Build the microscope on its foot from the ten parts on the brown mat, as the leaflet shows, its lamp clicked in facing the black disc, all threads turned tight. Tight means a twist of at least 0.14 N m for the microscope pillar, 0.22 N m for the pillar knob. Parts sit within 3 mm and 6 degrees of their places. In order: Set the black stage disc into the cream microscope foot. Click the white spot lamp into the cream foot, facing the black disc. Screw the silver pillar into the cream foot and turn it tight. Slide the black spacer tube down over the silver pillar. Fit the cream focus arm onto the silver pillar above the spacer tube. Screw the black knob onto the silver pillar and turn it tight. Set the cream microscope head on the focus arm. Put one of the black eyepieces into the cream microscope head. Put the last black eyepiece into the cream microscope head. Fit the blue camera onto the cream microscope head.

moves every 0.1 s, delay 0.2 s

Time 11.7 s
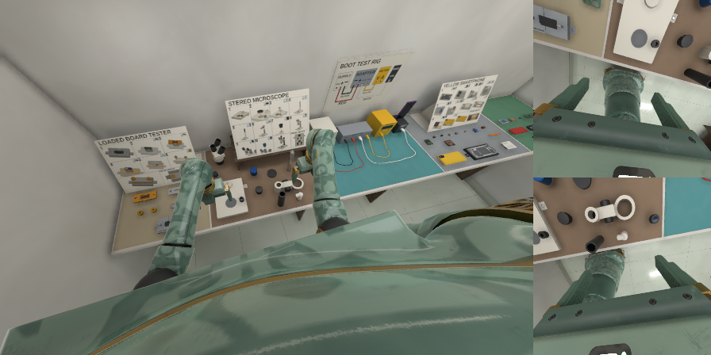C559 R545660346500600500596500528110e546610273 L454663317501600500596499528110e449610245

hold
R501500500
R504501499500499498500
R510502498500497494500
R517502496500496491500
R523503495499494487500
R529502495499492484500e505502496
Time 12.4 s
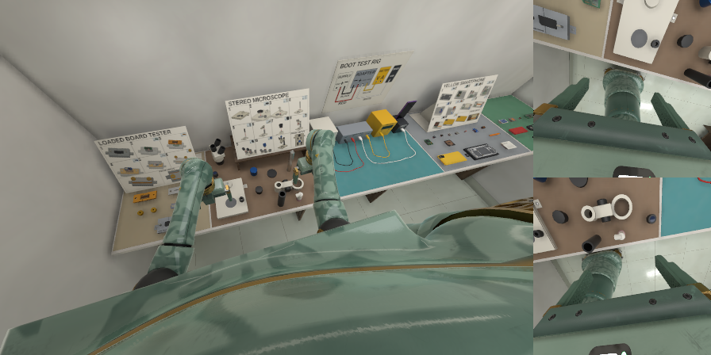C559 R548661346504600500595496530110e547611273 L454663317501600500596499528110e449610245

R534501495499490480500
R539498494498489476500
R544493495497487473500
R547487495495484470500e512504491
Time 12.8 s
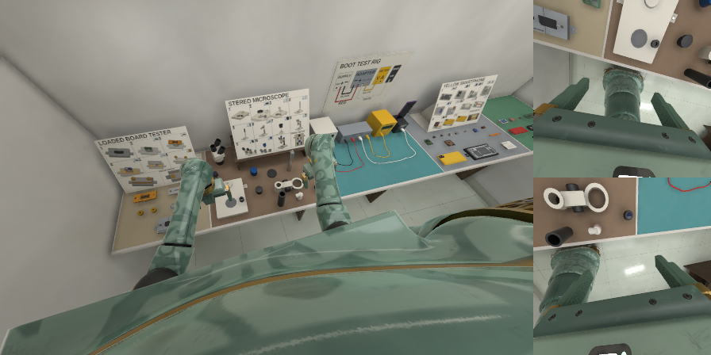C559 R560662344528596501587474541110e549612271 L455663317501600500596499528110e449610245

R545480497494483467500
R543473499493482464500
R539465501492480461500
R531458503490479459500
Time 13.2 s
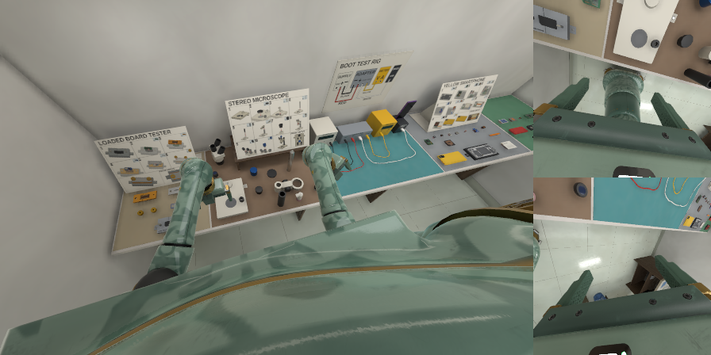C559 R577658342561579505562448558110e555613267 L454663317501600500596499528110e449610246

R519451505489479456500
R500441514488473450500
R467435533487462448500
R435446547487455460500e536496498
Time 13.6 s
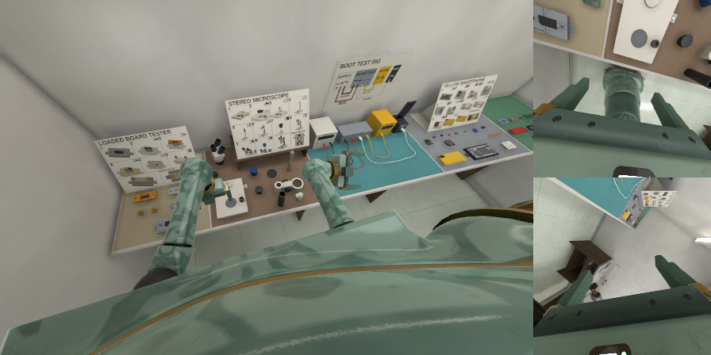C559 R594639344593525526495438578110e563615261 L454663317501600500596499528110e449610246

R418465550488453477500
R411476545490452487500
R409483536493452491500
R414490525496454493500e527487525
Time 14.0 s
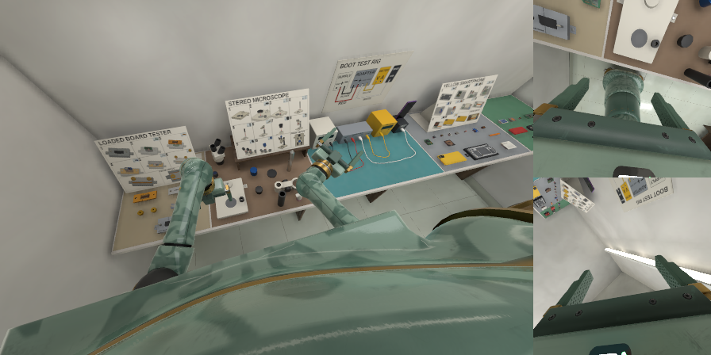C559 R575617359568484572428472563110e577613259 L454663317501600500596499528110e449610246

R421497516496455494500e526485527
R429505506494456493500e528482528
R438513494492457493500e528479527
R447519483489459492500
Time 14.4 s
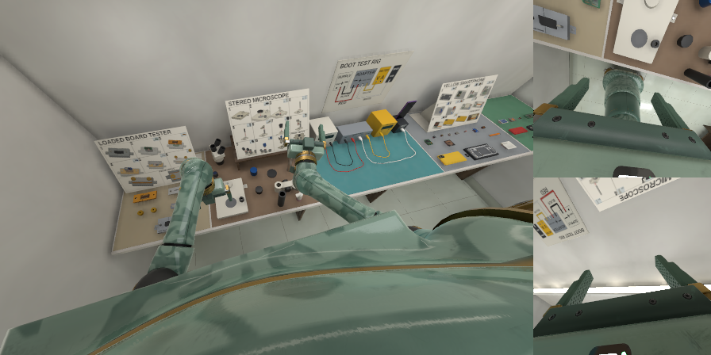C559 R532611373496487599401490495110e588608270 L455663317501600500596499528110e449610246

R457525474489461488500
R467530466492463483500
R477535461496464477500
R489540459501465472500
